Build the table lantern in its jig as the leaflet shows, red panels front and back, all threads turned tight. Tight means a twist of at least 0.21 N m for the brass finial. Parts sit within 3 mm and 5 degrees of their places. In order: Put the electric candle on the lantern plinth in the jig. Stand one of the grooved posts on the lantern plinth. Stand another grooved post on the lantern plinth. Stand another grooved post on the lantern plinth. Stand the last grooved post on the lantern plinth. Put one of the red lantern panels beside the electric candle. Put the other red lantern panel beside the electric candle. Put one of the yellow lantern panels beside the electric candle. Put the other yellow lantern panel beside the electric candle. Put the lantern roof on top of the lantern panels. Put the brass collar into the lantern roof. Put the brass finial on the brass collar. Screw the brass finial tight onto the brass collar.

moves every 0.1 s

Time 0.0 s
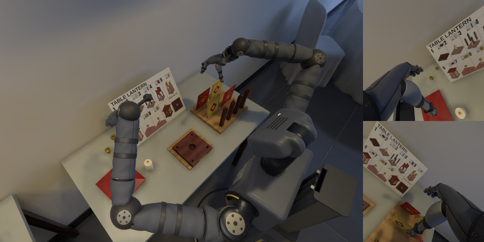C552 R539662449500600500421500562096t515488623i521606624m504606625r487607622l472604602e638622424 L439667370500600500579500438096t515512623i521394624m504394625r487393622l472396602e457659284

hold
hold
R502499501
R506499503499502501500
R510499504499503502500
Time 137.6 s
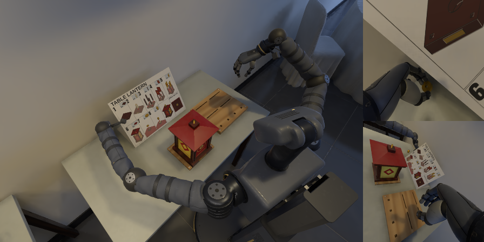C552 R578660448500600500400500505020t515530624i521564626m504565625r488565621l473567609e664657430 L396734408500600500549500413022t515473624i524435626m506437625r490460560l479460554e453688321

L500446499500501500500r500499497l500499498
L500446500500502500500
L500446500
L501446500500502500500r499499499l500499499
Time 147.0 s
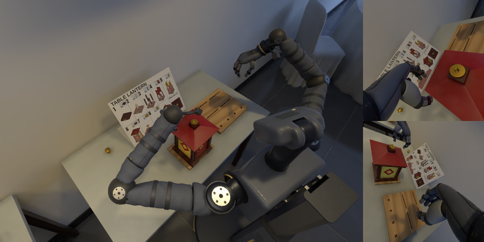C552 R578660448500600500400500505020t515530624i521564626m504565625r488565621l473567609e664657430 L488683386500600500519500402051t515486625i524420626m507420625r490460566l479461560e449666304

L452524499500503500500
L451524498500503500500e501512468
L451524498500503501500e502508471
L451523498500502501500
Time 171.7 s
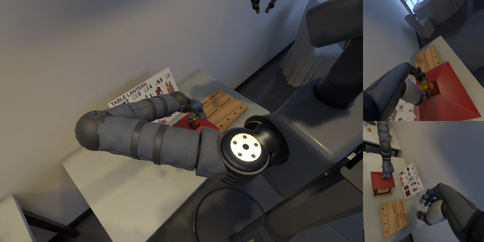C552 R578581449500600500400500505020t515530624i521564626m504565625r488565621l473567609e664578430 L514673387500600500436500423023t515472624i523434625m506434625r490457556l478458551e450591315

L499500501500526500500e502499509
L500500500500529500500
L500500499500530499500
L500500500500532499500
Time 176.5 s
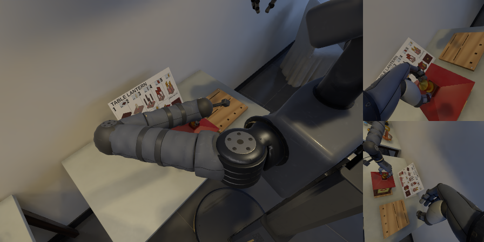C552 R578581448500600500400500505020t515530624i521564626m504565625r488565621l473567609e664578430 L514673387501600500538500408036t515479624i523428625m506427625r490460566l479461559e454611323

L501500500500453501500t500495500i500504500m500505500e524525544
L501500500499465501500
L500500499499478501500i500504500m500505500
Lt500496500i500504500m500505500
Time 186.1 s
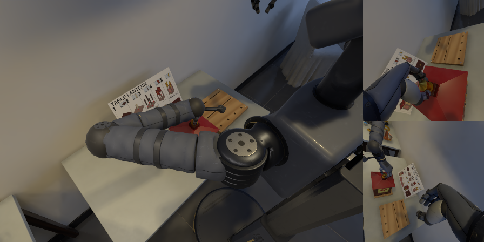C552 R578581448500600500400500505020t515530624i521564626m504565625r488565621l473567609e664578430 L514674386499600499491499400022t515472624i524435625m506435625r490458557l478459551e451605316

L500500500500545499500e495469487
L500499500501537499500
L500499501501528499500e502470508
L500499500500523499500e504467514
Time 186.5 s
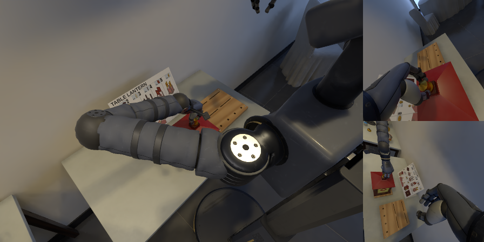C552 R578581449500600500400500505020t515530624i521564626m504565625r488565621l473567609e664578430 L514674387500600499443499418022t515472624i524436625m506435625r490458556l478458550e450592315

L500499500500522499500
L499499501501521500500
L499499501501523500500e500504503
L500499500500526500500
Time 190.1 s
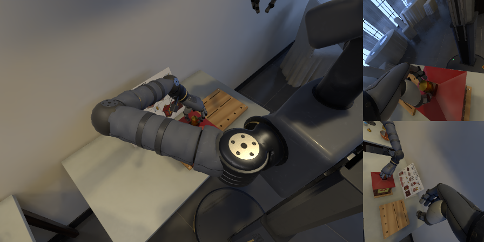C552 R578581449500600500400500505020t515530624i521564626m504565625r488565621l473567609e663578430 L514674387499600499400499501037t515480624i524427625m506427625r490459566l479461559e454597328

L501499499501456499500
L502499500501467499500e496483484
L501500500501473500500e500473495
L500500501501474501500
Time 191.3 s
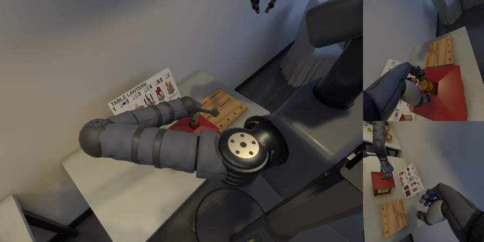C552 R578581448500600500400500505020t515530624i521564626m504565625r488565621l473567609e664578430 L514674386500600499475499403037t515480624i524427625m506427625r490459566l479461559e450599314

L501499501501450500500e508530524
L500499501501447500500
L500500501500447501500
L501500501499450501500t500495500i500505500m500505500e524526548
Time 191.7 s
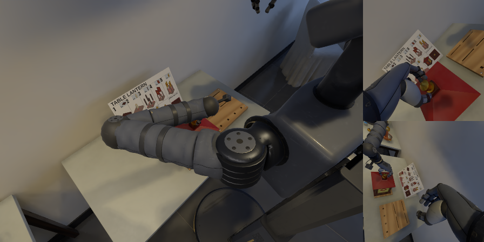C552 R578581448500600500400500505020t515530624i521564626m504565625r488565621l473567609e664578430 L514673387501600500557500418037t515479624i524428625m506428625r490459566l479461559e455612327

L501500500499460501500
L501500499499472501500t500496500i500505500m500505500
L501501499499486501500t500496500i500505500m500505500
Lt500501500i500505500m500505500
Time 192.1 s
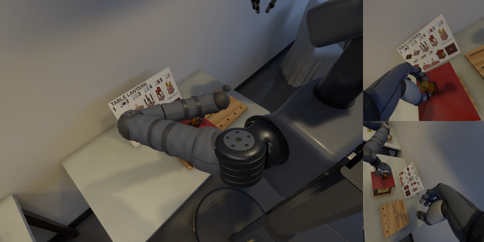C552 R578581449500600500400500505020t515530624i521564626m504565625r488565621l473567609e664578430 L514673387500600500582500443026t515475624i524434626m506434626r490459566l479461559e462619338

L500500499t500501500i499501500m500501500
Lt500494499i499502499m500502499
Lt501487497i499503499m500504498r500500497l501499498
Lt501485496i499506498m500506497
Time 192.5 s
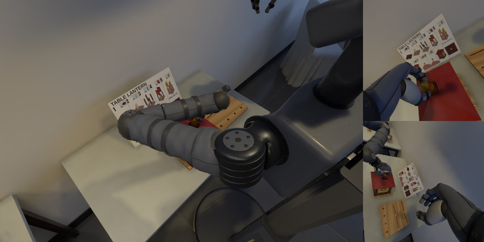C552 R578581449500600500400500505020t515530624i521564626m504565625r488565621l473567609e664578430 L514673387500600500582500442024t515473624i524434625m507435625r490459564l479461558e462619338

Li499507498r500500497l501500497
Lt501487497i499508498m499507497r500500497l500500498
Ll500500498
Lr500500497l500500498
L500500500500503500500t501482495i499510497m500509497l501499498
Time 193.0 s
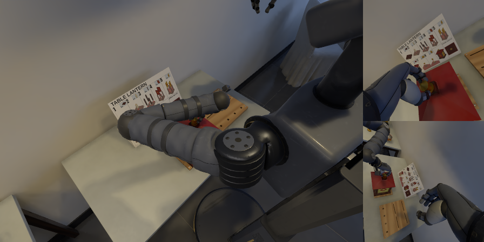C552 R578581449500600500400500505020t515530624i521564626m504565625r488565621l473567609e664578430 L514673387500600500582500442023t515473624i524435625m506435625r490459560l479461555e462619338

L500500500500512500500t502472490i498515495m500514494r500499497l501499498
L499500499501522500500t502471489m500514494l500499498e486484483
L499500499500534499500t502470489i497515495m499515494r500499498
L500500499500543499500r500499498l500499498
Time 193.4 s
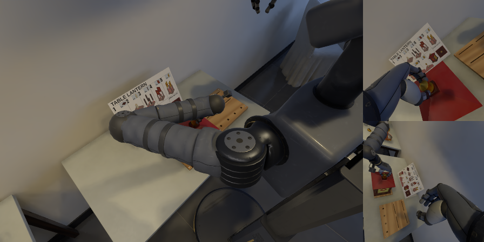C552 R578581449500600500400500505020t515530624i521564626m504565625r488565621l473567609e664578430 L514673387500600500559500420022t515472624i524435625m506436625r490459558l479459552e457613331

L500500499500547500500e481477458
L499500499500548500500
L500500500500548499500e488471467
L500501500500546499500
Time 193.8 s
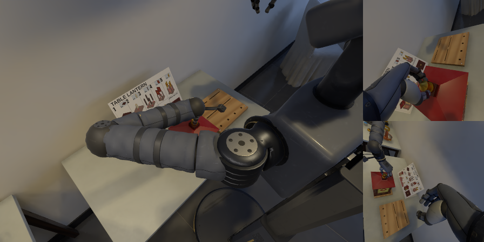C552 R578581448500600500400500505020t515530624i521564626m504565625r488565621l473567609e664578430 L514673387500600499501499400022t515472624i523435625m505436625r490458556l479458551e450602315

L500501500500540499500
L500500500500535499500
L500500500500531499500e504464514
L499500500500526499500
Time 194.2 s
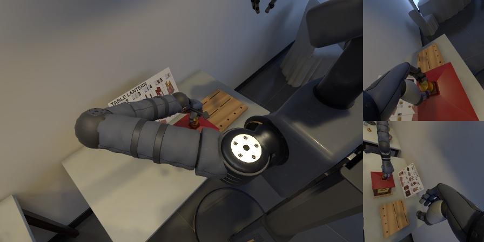C552 R578581448500600500400500505020t515530624i521564626m504565625r488565621l473567609e664578430 L515673387500600499441499419022t515472624i523435625m505436625r490458556l479458551e451589316

L498500501501523500500e505486512
L499500501501522501500e500511502
L500500500500523500500e497527497
L499500499500530500500e498535500
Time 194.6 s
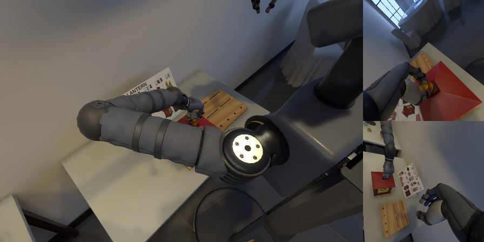C552 R578581449500600500400500505020t515530624i521564626m504565625r488565621l473567609e664578430 L514673387499600500420499439022t515472624i523435625m505436625r490458556l479458551e451590318

L500500499500538500500
L501500500500543500500
L501501501500546500500
L501501501500547500500e514510536
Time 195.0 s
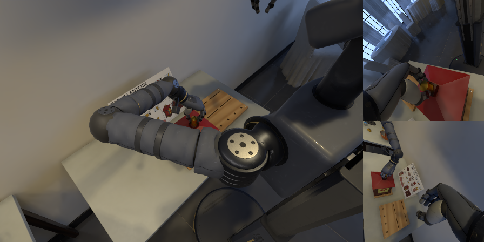C552 R578581448500600500400500505020t515530624i521564626m504565625r488565621l473567609e664578430 L514673387500600500400500492021t515472624i523435625m505436625r490458556l479458551e453600326

L501500500500547500500t501471489m500514494r500499499
L500500500500548500500e519501539
L500500500500548500500
L500500500500547501500e523497537
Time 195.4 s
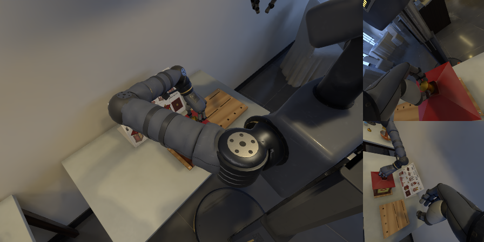C552 R578581448500600500400500505020t515530624i521564626m504565625r488565621l473567609e664578430 L514674387501600500420501560022t515472624i523435625m505436625r490457556l479458551e461602342

L500500500500547501500e524492535
L500500500500539501500e519489526
L500500500500527501500
L499500500500521501500
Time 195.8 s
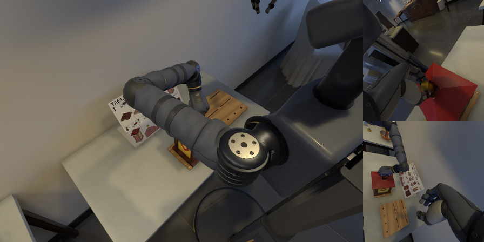C552 R578581449500600500400500505020t515530624i521564626m504565625r488565621l473567609e663578430 L515674387501600500469500595021t517472624i523435625m505436625r490457556l479458551e469599353

L499500499500519501500t498471489i499516495
L499500499500519501500e509495510
L499500500500519500500
L500500500500518500500t496471489m501512495
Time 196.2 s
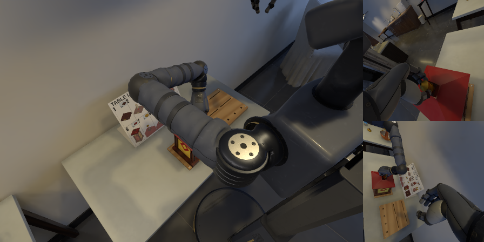C552 R578581448500600500400500505020t515530624i521564626m504565625r488565621l473567609e663578430 L514673387500600500497500600021t518472624i524435625m505437625r490457556l479458551e472598357

L500500500500518500500
L500500500500519500500
L500500500500519500500t493472489e507493507
L499500500500514500500
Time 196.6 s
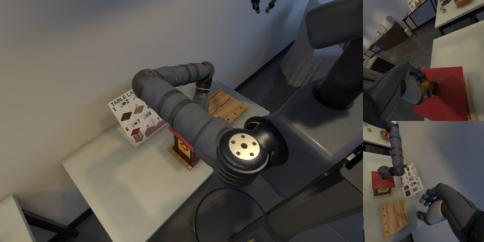C552 R578581448500600500400500505020t515530624i521564626m504565625r488565621l473567609e663578430 L514673387500600500527500596020t521472624i525435625m506437625r490457556l479458551e475596359

Lt491472488
hold
Lt490472488
L499500500500500500500
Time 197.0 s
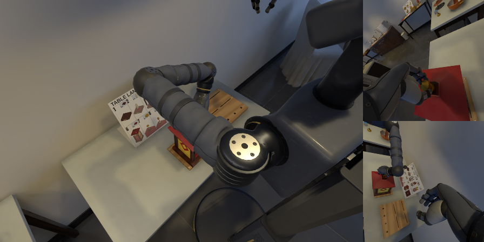C552 R578581449500600500400500505020t515530624i521564626m504565625r488565621l473567609e663578430 L514674387500600500531500595020t520471624i525434626m506438625r490457556l479458551e475596360

Lt489472488
hold
hold
Lt488472488
hold
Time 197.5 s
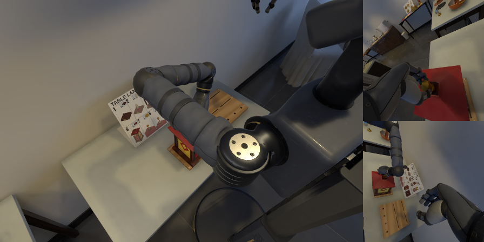C552 R578581449500600500400500505020t515530624i521564626m504565625r488565621l473567609e663578430 L514674387500600499530501595020t519472624i525435626m506438625r490457556l479458551e475596360

hold
Lt496483495i498510497m500507497
Lt499497500i500502500m500501500
Lt500501500i500499500m500499500
Lt499502500i500498500m500497500
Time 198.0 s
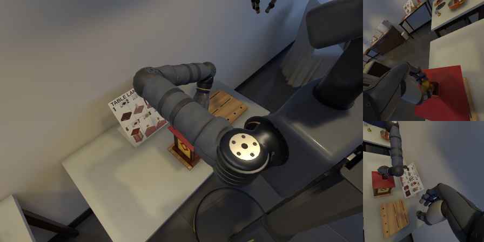C552 R578581448500600500400500505020t515530624i521564626m504565625r488565621l473567609e663578430 L514673387500600500531500595023t520474624i525433626m505437625r490457556l479458551e475596360

Lt499502500i500496500m500496500
Lt499505500i500494500m500493500r500501501l500501501
Lt498507500i499494500m501490500r500501502l501503503
Lt497505500m501493500r500502506l500502505
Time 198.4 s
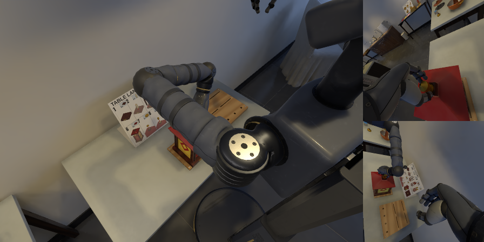C552 R578581449500600500400500505020t515530624i521564626m504565625r488565621l473567609e663578430 L514674387500600500531500595036t519479624i525427626m505428625r490458557l479460552e475596360

Lt497502500m501497500r500501504
Ll500500502
Lr499499504l501500502
Lt499500500
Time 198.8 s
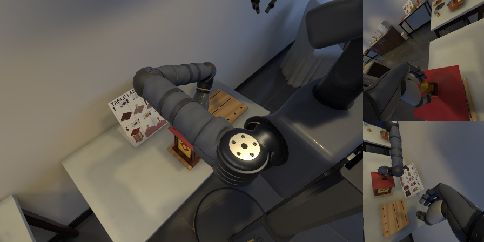C552 R578581449500600500400500505020t515530624i521564626m504565625r488565621l473567609e663578430 L514674387500600500531500595040t516481624i524426626m506425625r490459562l479461556e475596360

Ll500500502
Lr500500502l500500502
hold
L500496499r500501501
L500488500
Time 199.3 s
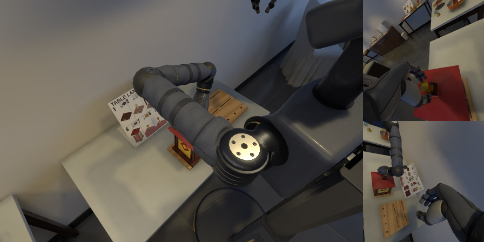C552 R578581449500600500400500505020t515530624i521564626m504565625r488565621l473567609e663578430 L514673387500600500531500595040t515481624i524426626m506425625r490459566l478461559e475595359

L499479499500499500500
L496473494500497500500
L493474490500493500500
L491483487500487500500e486489484
